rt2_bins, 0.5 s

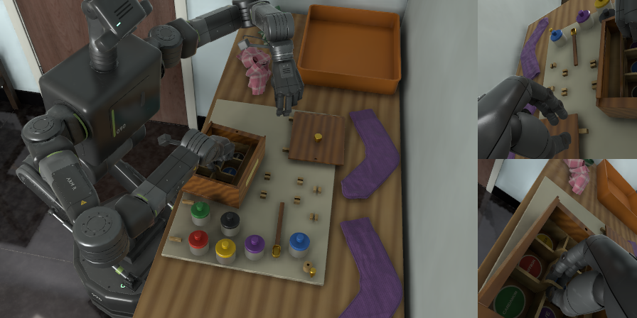R 348 51 70, 2 4 -100, -23 97 3, 0, tips 15 39 124, 23 54 125, 6 53 125, -10 43 56, -22 42 50. L 432 263 162, 0 0 -100, -71 70 0, 16, tips 15 -32 124, 24 -63 125, 6 -62 125, -10 -40 66, -21 -39 59. Camera 866 -646 1074, -35 56 -75, 85 53 0

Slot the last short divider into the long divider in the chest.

0 128 127 136 128 128 128 244 126 110 135 128 138 131 129 138 132 128 128 128 128 128 128 128 128 128 128 128 128 211 128 128 128 128 128 128 128 128 128 128 128 128 128 128 128
